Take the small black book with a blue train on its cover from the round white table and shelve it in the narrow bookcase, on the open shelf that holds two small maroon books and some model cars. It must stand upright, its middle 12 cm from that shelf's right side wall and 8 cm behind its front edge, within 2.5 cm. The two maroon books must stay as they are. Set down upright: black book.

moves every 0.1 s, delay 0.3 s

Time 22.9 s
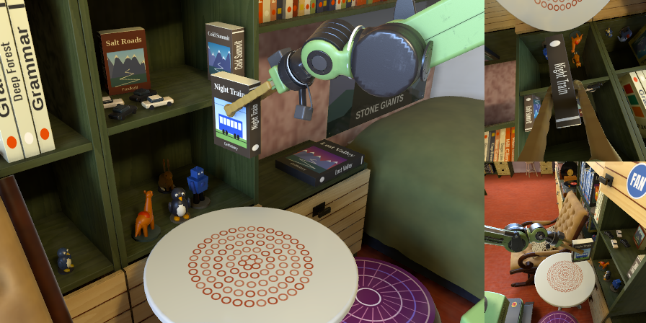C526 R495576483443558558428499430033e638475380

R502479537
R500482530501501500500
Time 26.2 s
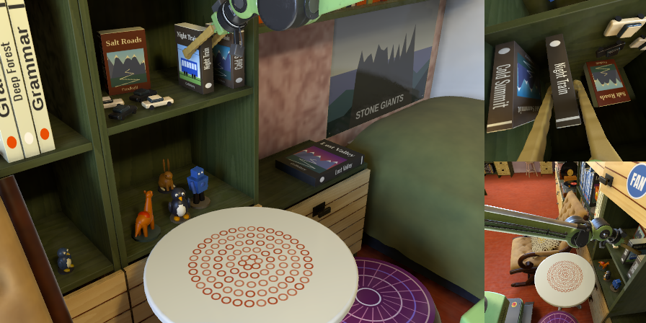C526 R467565545446557562424500435033e602485414

hold
hold
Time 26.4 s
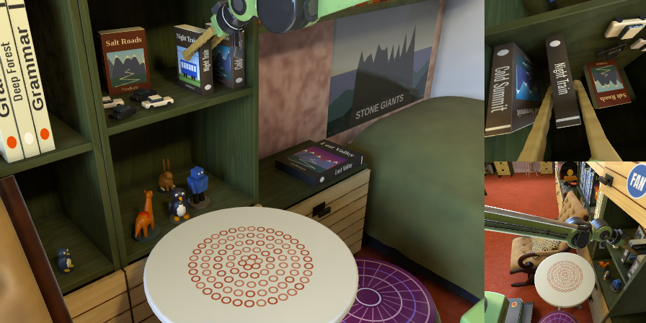C526 R467565545446557562424500435033e602485415

R501500501
hold
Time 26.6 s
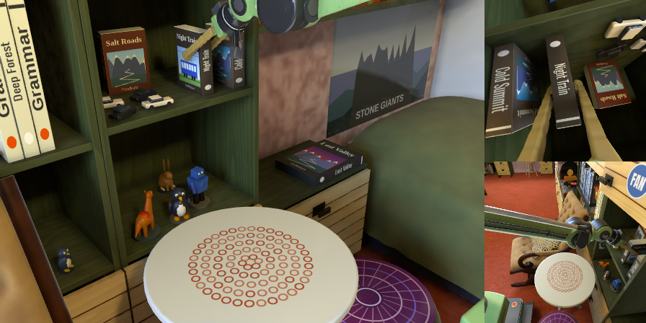C526 R467566545446557562424500435039e602485414

hold
hold
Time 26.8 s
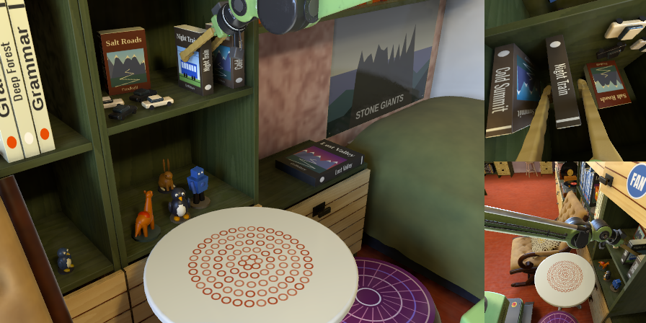C526 R467566545446557562424500435056e602485414

hold
hold
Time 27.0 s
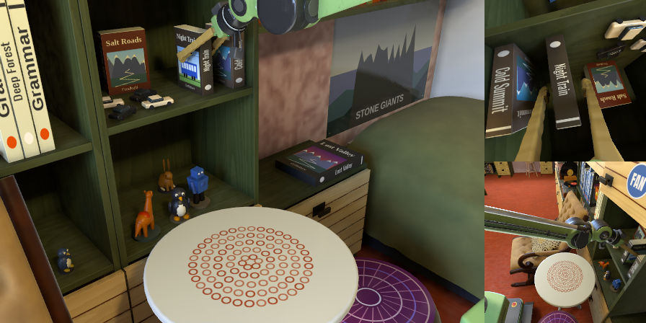C526 R467566545446557562424500435070e602485414

R505500497
R509500491
R514499485
R517500480
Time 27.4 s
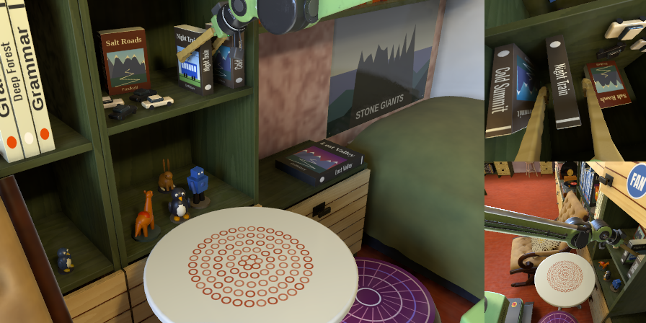C526 R467566545446557562424500435070e602485414

R523499474
R526499470
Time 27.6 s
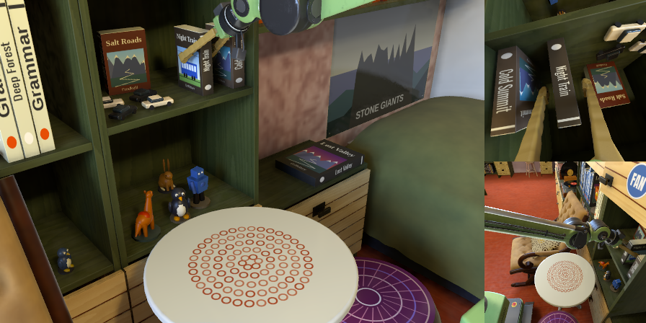C526 R470566542446557562424500435070e605483411

R528497469
R526496471499500500526
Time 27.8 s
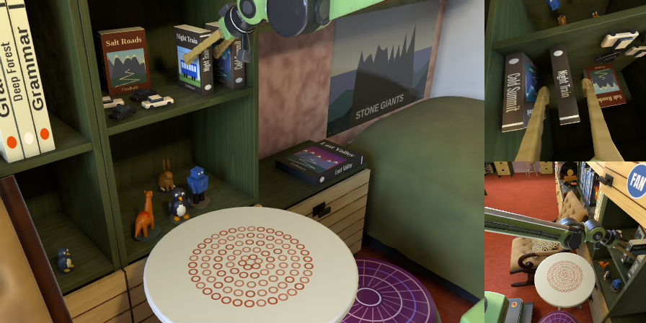C526 R474566537446557563424500435070e609481407

R523495475
R518496480
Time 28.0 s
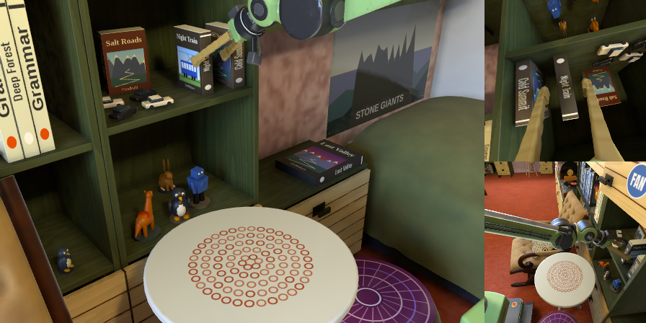C526 R480565530446557563424500435070e615479401

R513496486
R509497492
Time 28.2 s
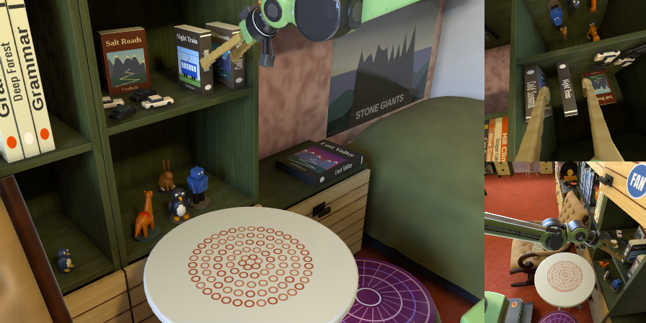C526 R485564524446557562424499435073e620477396

R505499496
hold
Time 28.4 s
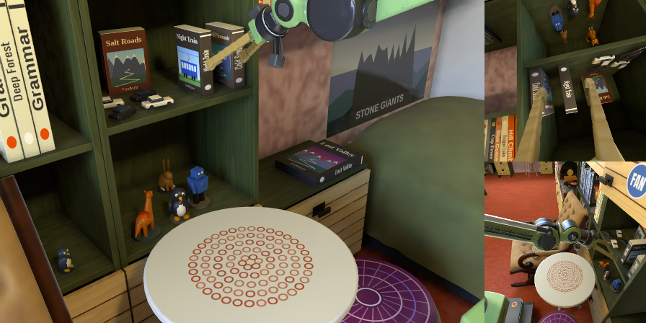C526 R489564519446557562424499435089e624476393

hold
hold
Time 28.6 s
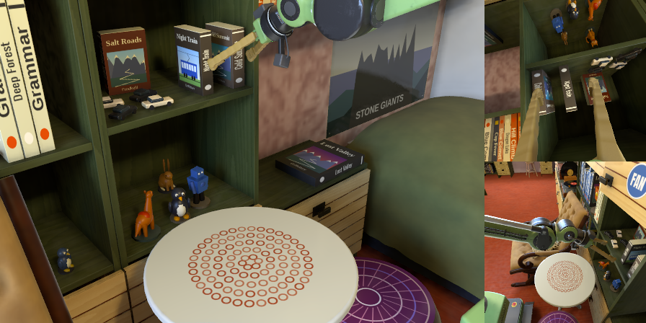C526 R490563518446557562424499435096e625476391

hold
hold
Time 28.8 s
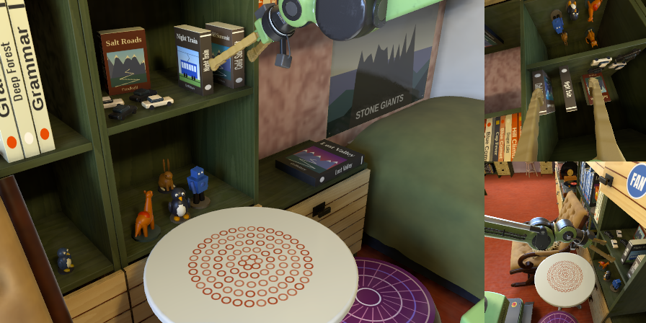C526 R490563518446557562424499435096e625476391

hold
hold
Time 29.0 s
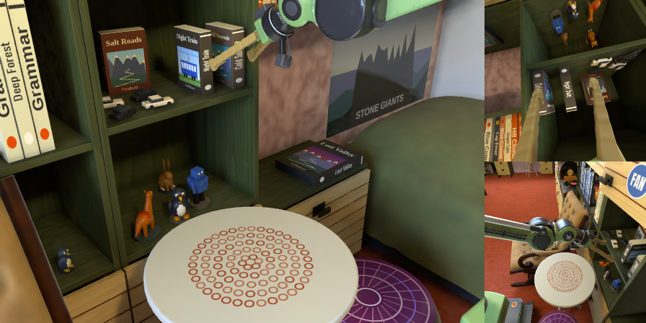C526 R490563518446557562424499435096e625476391

hold
hold
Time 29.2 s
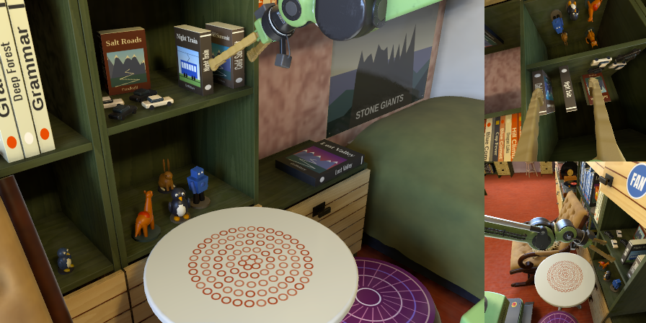C526 R490563518446557562424499435096e625476391

hold
hold
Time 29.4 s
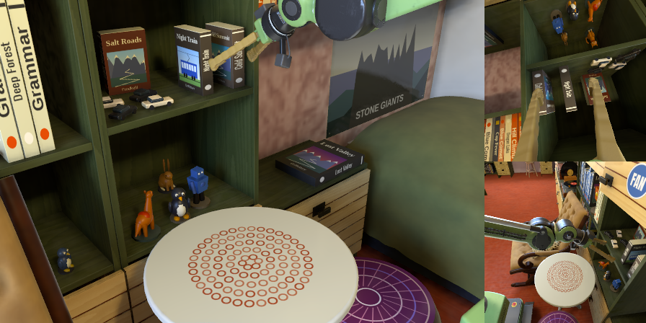C526 R490563518446557562424499435096e625476391

hold
hold
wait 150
done
